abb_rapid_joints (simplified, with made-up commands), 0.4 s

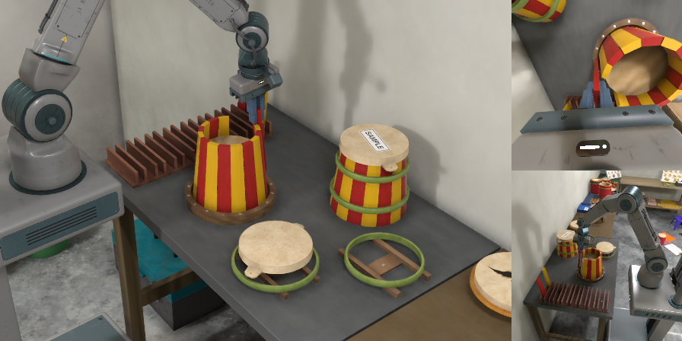R joints 0 27 -26 110 25 43 51, 525 -147 199, 11 6 -99, -99 3 -11, 10. Torso joints 524. Camera -479 -1368 1071, 53 65 -54, 78 -63 1
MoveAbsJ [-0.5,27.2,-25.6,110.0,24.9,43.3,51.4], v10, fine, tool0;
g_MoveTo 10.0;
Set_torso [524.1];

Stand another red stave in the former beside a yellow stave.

MoveAbsJ [1.0,28.3,-24.3,112.9,26.8,39.5,48.7], v80, fine, tool0;
g_MoveTo 0.0;
